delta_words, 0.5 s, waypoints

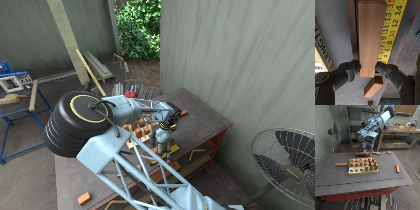R -15 751 466, -30 93 -19, 51 -1 -86, 25, tips 0 -24 175, 30 105 172, 0 24 177, -30 94 176. Base. Camera 823, 0 65 76, 100 0 0

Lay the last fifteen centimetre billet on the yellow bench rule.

R left 6 down 6 tipaway 0 close 15t500511496i500501500m500484493r500500500 B500500500
